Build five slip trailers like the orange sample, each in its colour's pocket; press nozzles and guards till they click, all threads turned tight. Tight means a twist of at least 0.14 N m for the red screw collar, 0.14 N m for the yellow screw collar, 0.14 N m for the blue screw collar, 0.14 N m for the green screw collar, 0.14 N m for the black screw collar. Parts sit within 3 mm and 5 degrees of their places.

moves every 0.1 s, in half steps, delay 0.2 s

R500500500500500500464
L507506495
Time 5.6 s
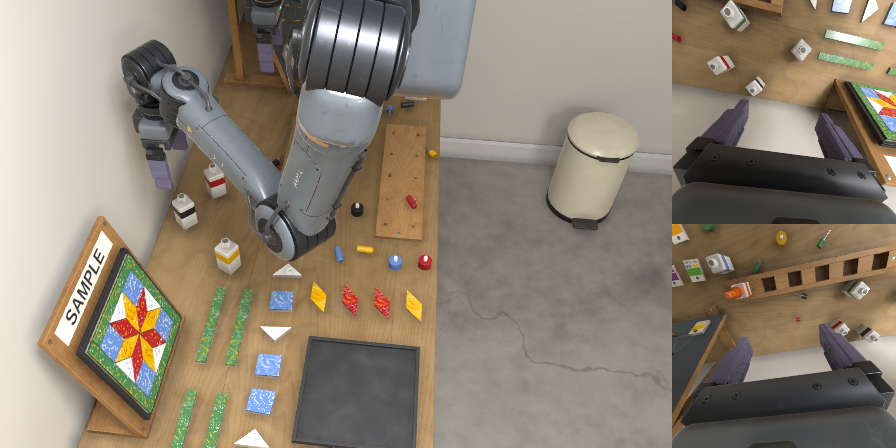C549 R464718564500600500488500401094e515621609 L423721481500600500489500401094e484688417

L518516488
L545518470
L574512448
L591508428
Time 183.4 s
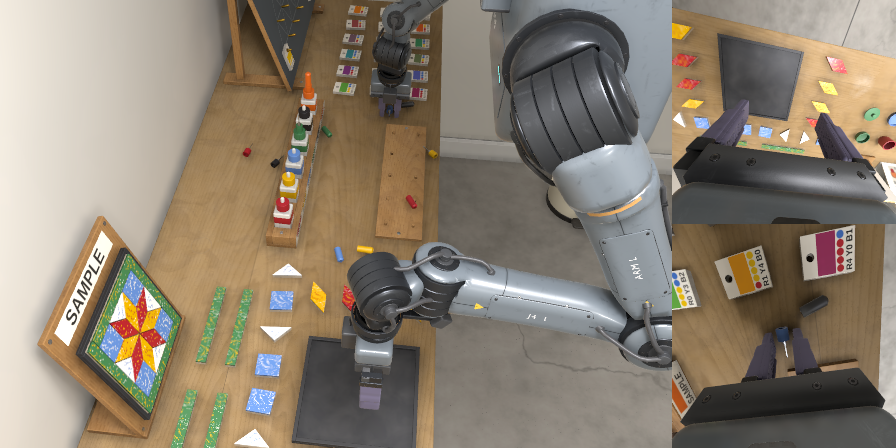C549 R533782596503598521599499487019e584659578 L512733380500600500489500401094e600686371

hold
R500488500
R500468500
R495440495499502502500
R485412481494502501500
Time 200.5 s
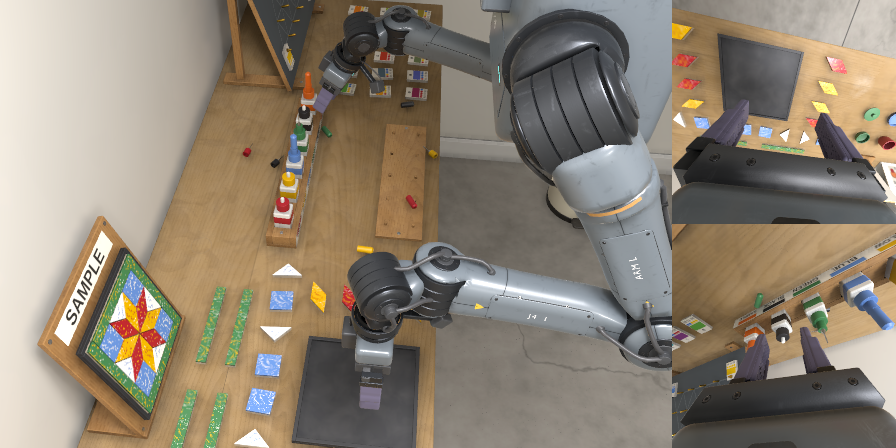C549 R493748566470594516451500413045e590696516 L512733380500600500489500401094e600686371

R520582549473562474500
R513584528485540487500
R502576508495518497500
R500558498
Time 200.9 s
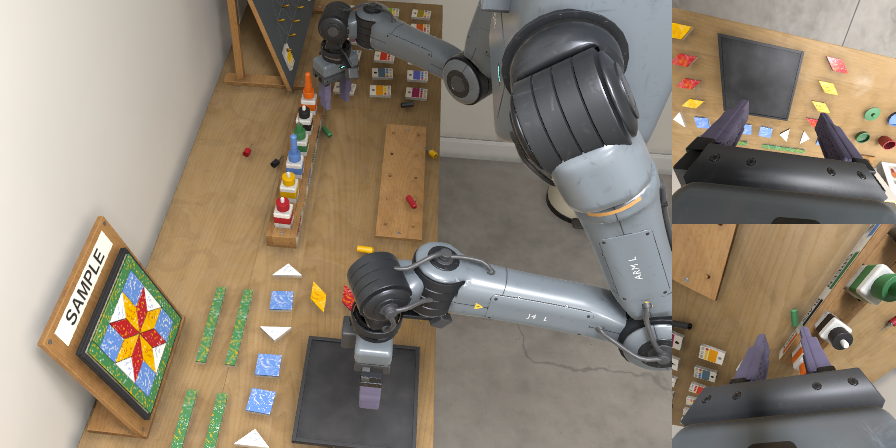C549 R498763579500600501416500446045e564697520 L512733380500600500489500401094e600686371

R500534498
R500516498
hold
hold
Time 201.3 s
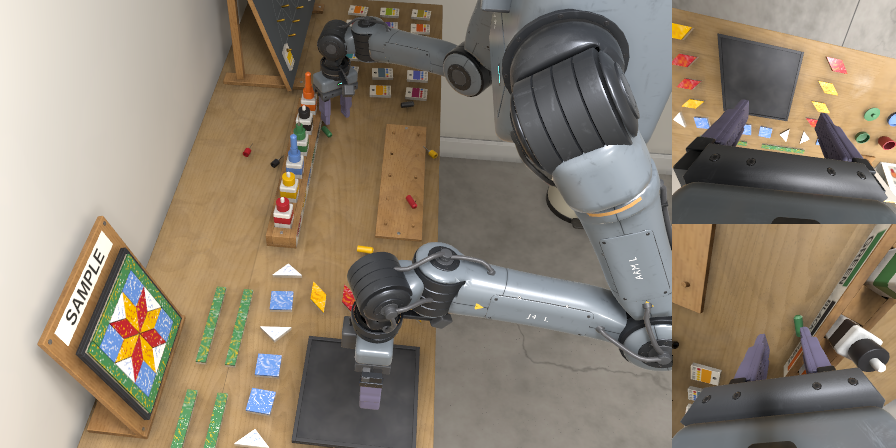C549 R498773579500600500413500450045e565696525 L512733380500600500489500401094e600686371

hold
R498500499500500500490
R495500495
R493504496
R495510497
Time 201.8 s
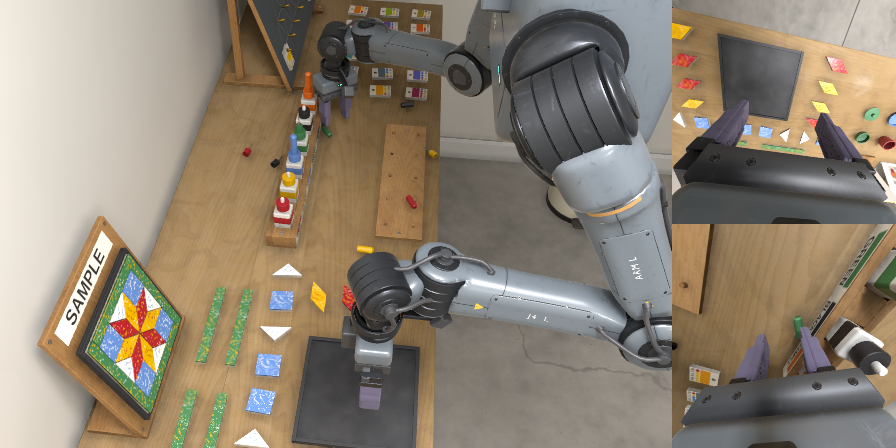C549 R498773579500600500413500450045e565696525 L512733380500600500489500401094e600686371

R498516499
R500520498
R500520498
R500518500
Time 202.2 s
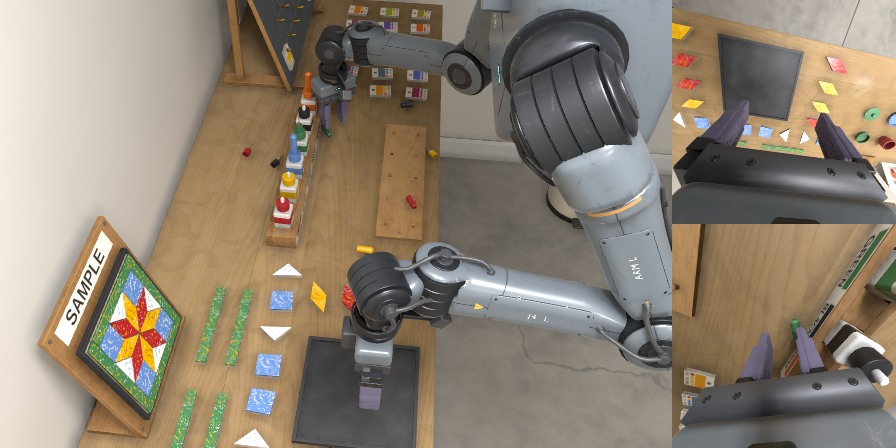C549 R497776578500600500413500450035e565696526 L512733380500600500489500401094e600686371

R500512500
R500508500
R502506501
R507504502
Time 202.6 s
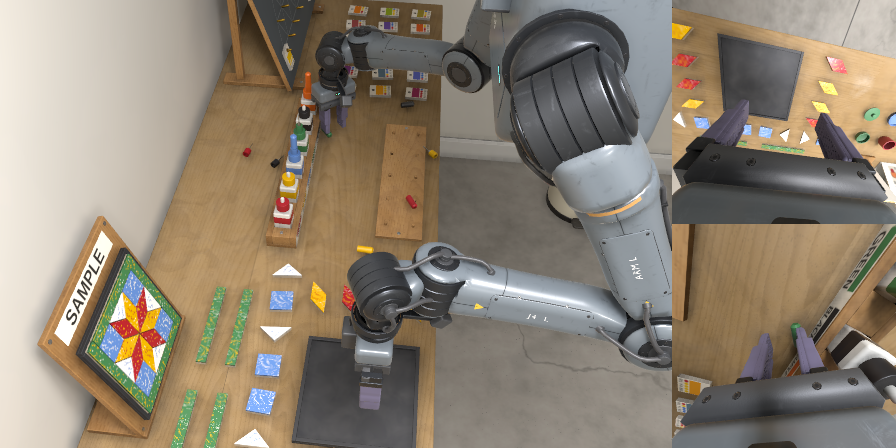C549 R497779578500600500413500450035e564696528 L512733380500600500489500401094e600686371

R509504504502500500500
R512504505
R512504505
R512504505
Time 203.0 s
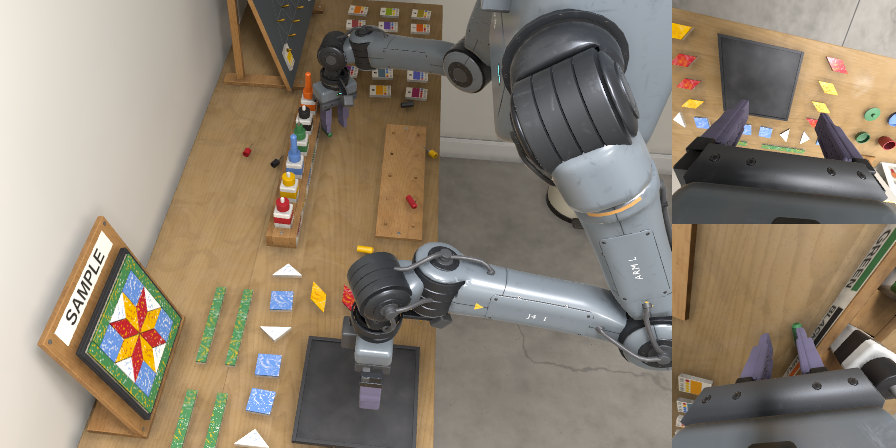C549 R498779579500600500414500450035e565696528 L512733380500600500489500401094e600686371

R512504505
R512504505
hold
hold
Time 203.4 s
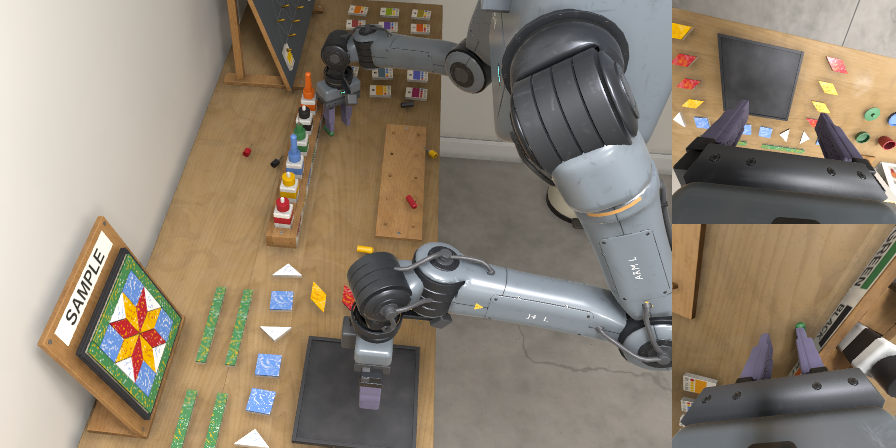C549 R500779580500600500414500450035e566696528 L512733380500600500489500401094e600686371

R502504500
hold
hold
R502498500500500500485
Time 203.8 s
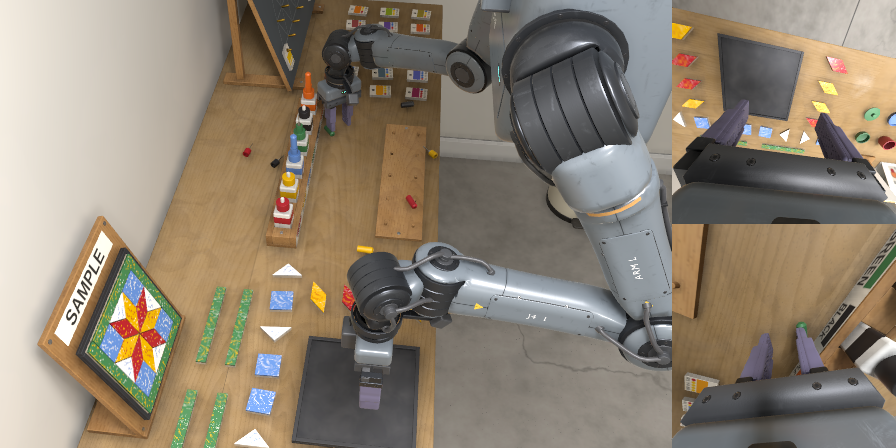C549 R501779580500600500414500450035e566696528 L512733380500600500489500401094e600686371

R502492500500498500500
R502486501502486500500
R500484502502468500500
R500488500500440498500
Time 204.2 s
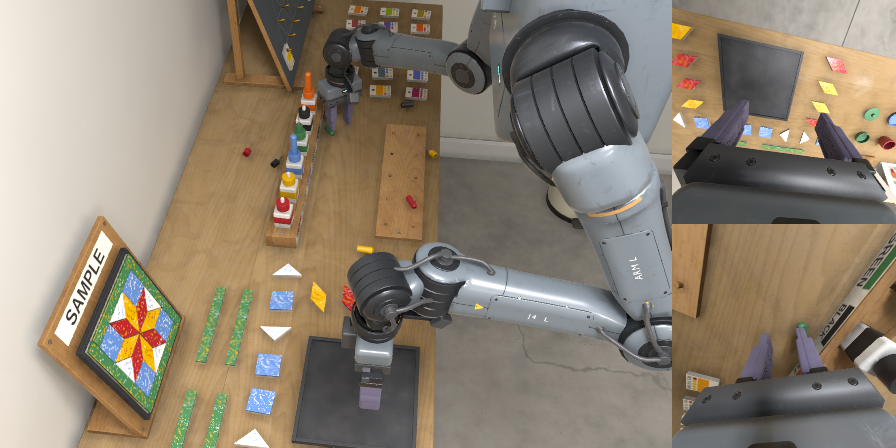C549 R501778580499600500415500448029e567696527 L512733380500600500489500401094e600686371

R500490500498414499500
R500492500498402499500e502484549
R500496500499398496500e501480555
R500496500499398496500
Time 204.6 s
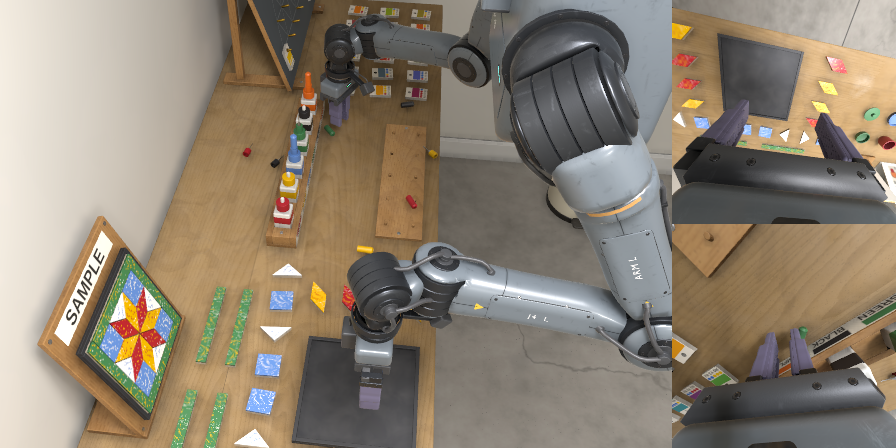C549 R501775580500600500452500412020e568695531 L512733380500600500489500401094e600686371

R500498498499398496500
R500498500499396496500
R498498500501398496500
R496498499501398498500
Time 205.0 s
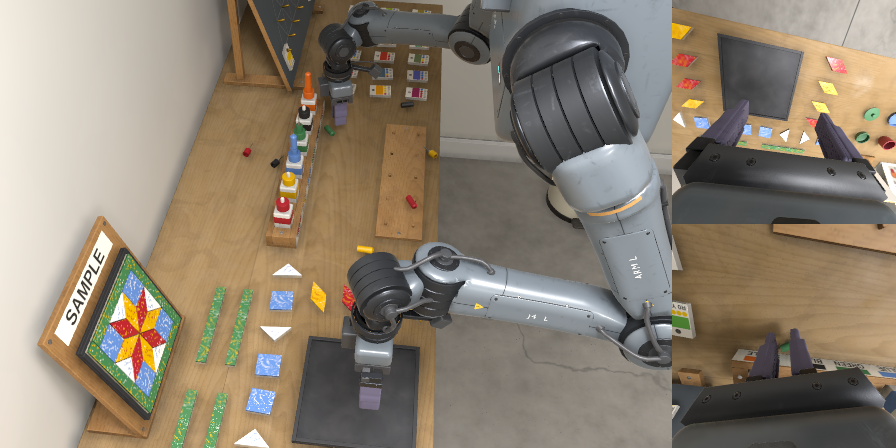C549 R501775580503600502530501405020e568690543 L512733380500600500489500401094e600686371

R497500497501398498500
R498500499503398497500
R496498499504398499500e509474539
R493500498504398499500
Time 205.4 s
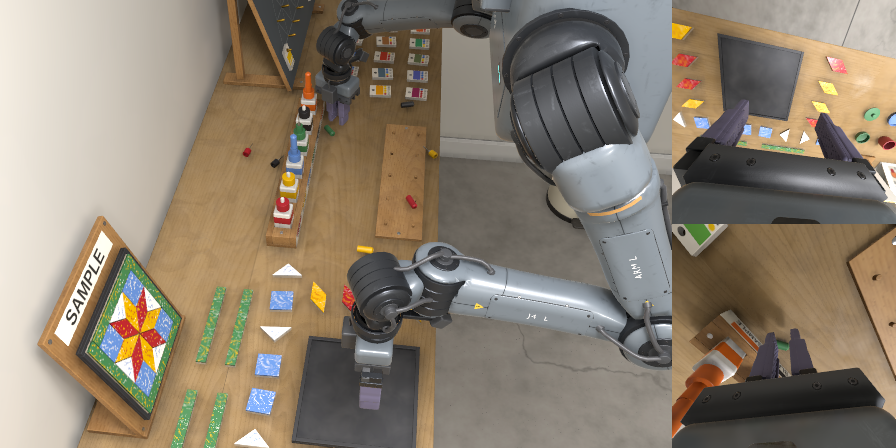C549 R500775580503600506590500456020e569684555 L512733380500600500489500401094e600686371

R492500494506402501500
R488498493511416503500
R485500491512436505500
R485504489512466505500
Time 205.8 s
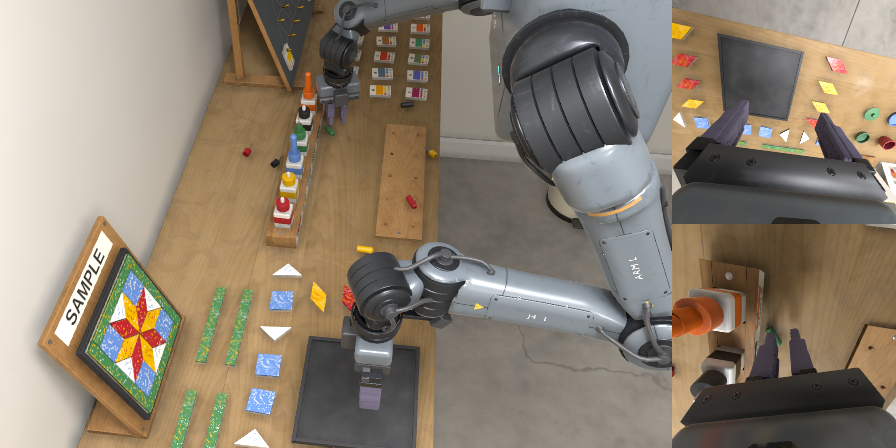C549 R499774579497599511595500530020e571677564 L512733380500600500489500401094e600686371

R487506491510490506500
R492504494505500505500
R498502499
hold
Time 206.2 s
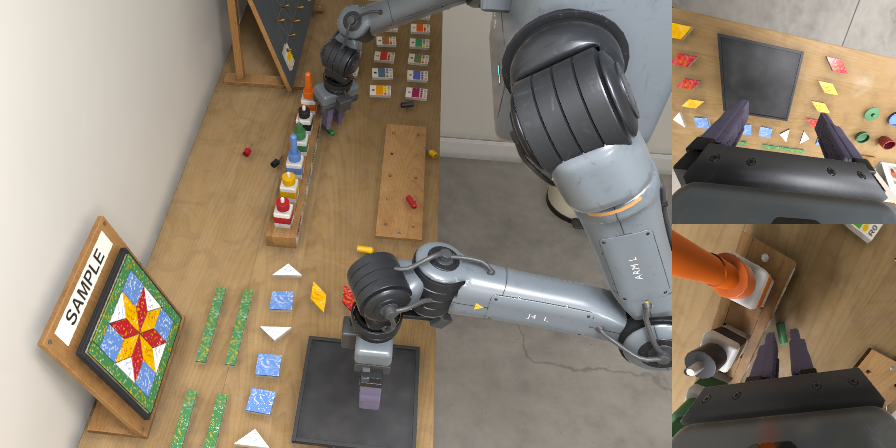C549 R496775577490598518586500551020e573675567 L512733380500600500489500401094e600686371

R500500500500500500500
R500502500
R500512500500504500500
R498522500500506500500
R498526500500506500500
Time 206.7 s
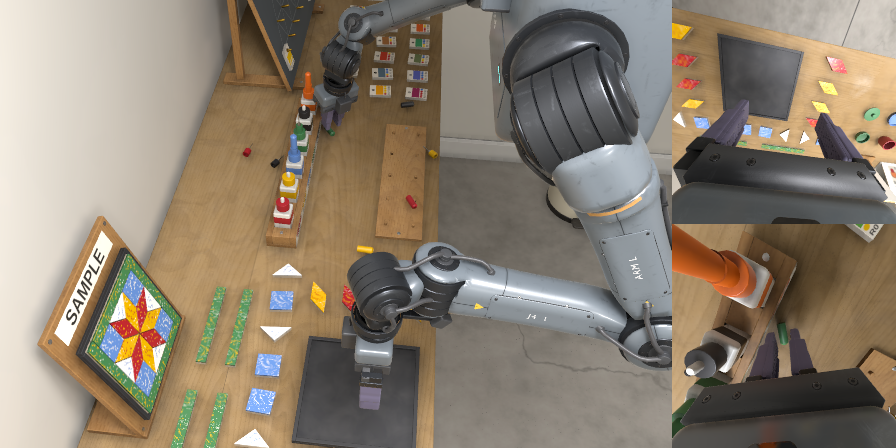C549 R496776577489598518586500550020e574675567 L512733380500600500489500401094e600686371

R498522500
R500514500
R500510500
hold
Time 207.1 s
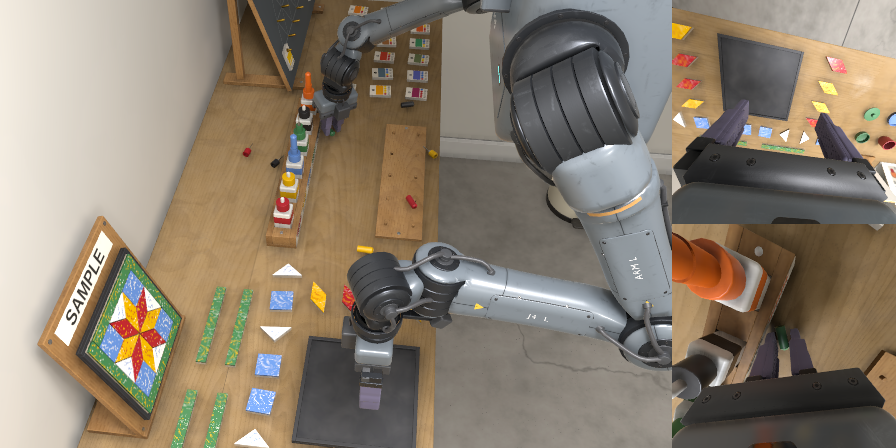C549 R495781577490598518588500547020e571677565 L512733380500600500489500401094e600686371

hold
hold
hold
R500500500500500500480
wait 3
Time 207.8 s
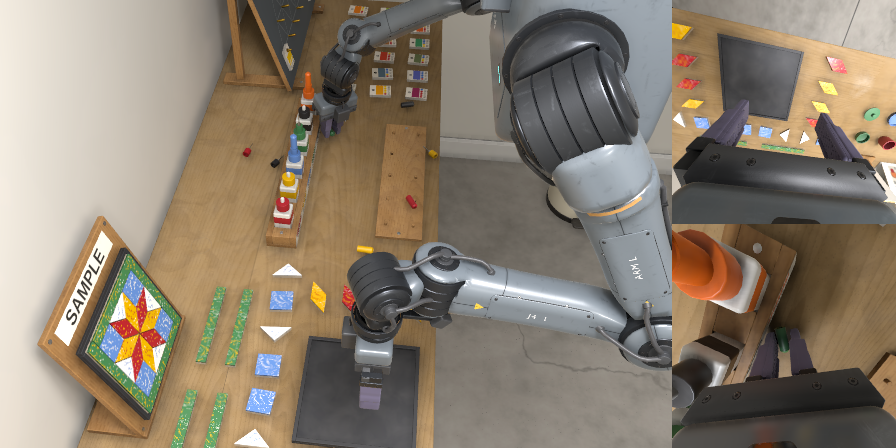C549 R495782577490598518588500547020e571677564 L512733380500600500489500401094e600686371

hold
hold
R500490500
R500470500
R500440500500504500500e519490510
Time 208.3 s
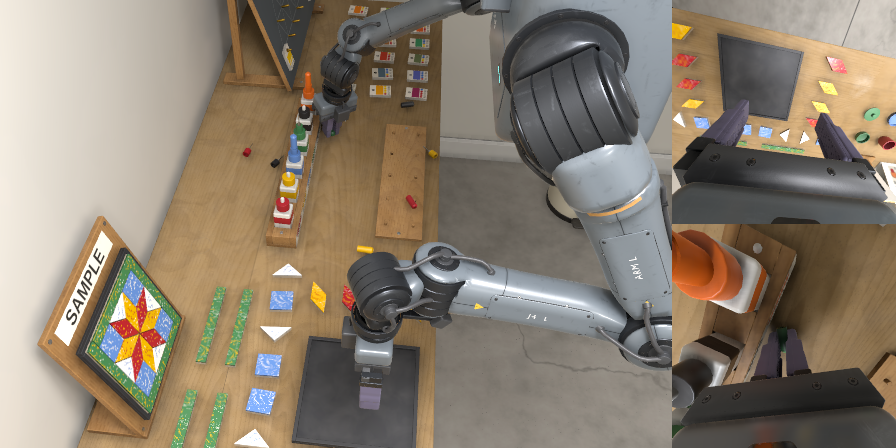C549 R495782577490598518588500547012e571677564 L512733380500600500489500401094e600686371

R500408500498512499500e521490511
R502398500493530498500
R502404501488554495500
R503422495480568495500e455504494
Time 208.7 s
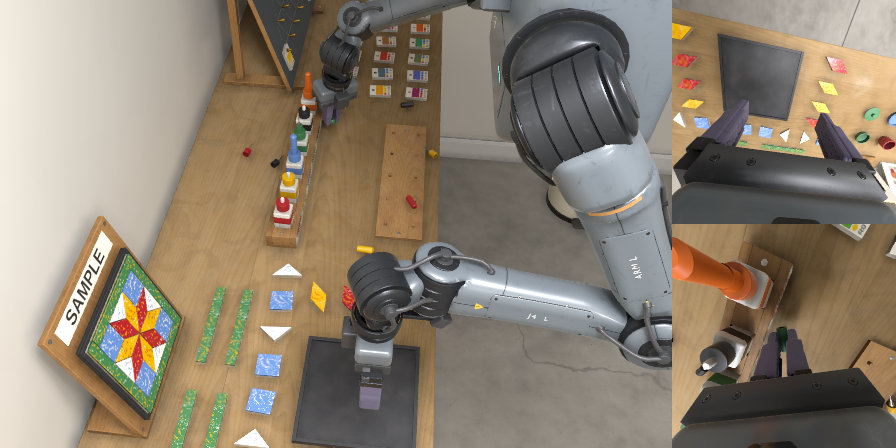C549 R496769577491598518590501543013e575675567 L512733380500600500489500401094e600686371

R499442488472574496500e456460538
R496458484465582500500e474430564
R491466482457590508500e506432558
R485478471451594520500e545448541
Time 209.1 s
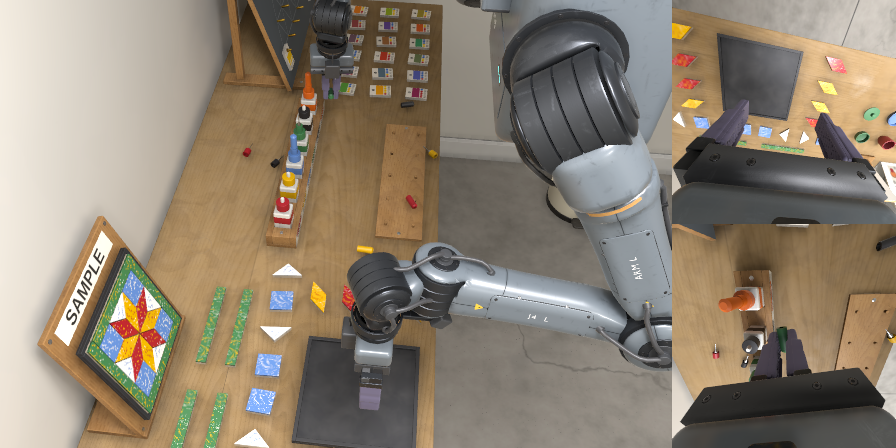C549 R496751575499600507600502497012e569672569 L512733380500600500489500401094e600686371

R477488464452592530500e579484510
R468492462454584540500e604524472
R464492461457576552500e620552436
R462490462460564563500
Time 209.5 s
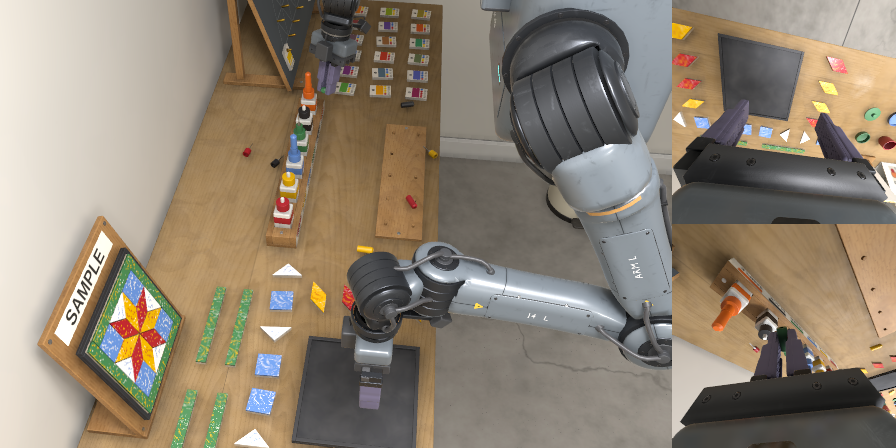C549 R492746570480596479574501433012e577663577 L512733380500600500489500401094e600686371

R459486457460542580500
R458482453466522587500
R465486457474510578500
R473494465481504558500
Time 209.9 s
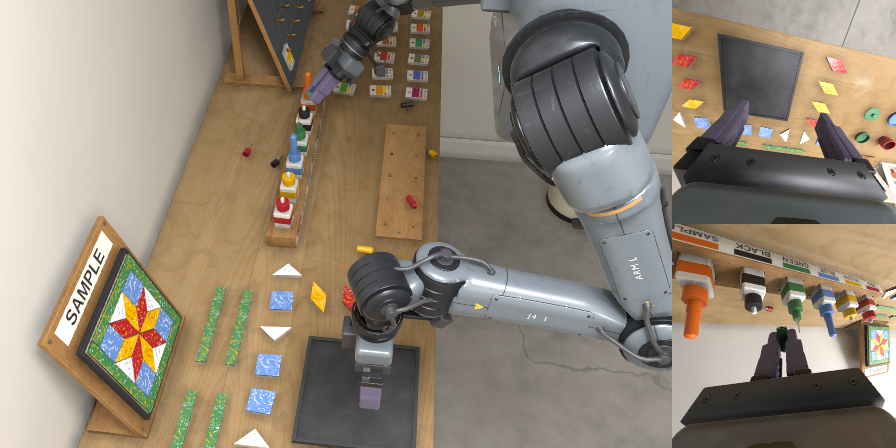C549 R484743560429565471537499407012e600676558 L512733380500600500489500401094e600686371

R482504478490502533500
R493510489495502514500
R499508496497500505500
hold
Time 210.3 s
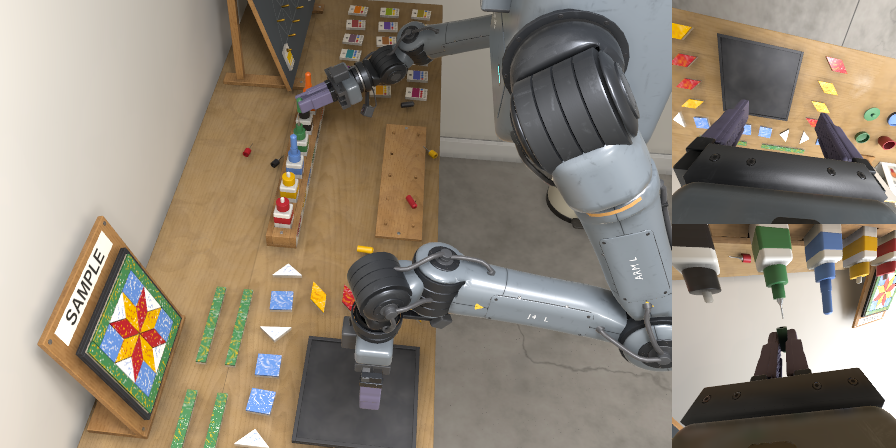C549 R478742552408523468533500406012e600685545 L512733380500600500489500401094e600686371

hold
R498504499
R497510497
R498518499
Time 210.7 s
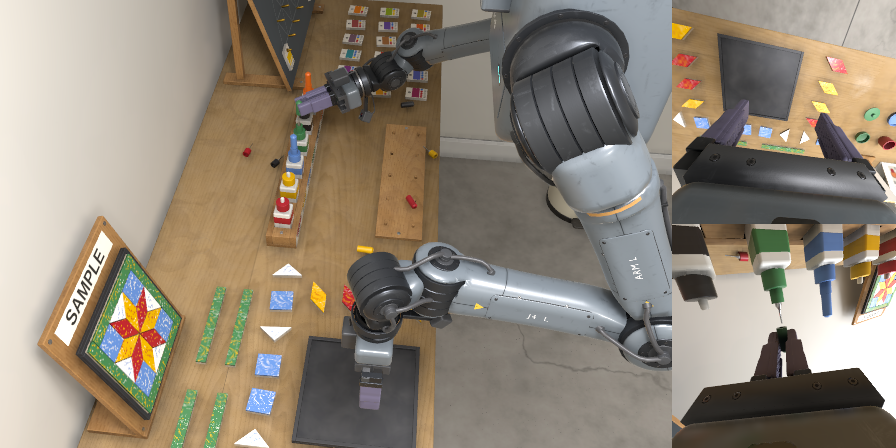C549 R477743552408521468533500406012e599686544 L512733380500600500489500401094e600686371

R500524500
R500526500
R500524500
R500520500502500500500
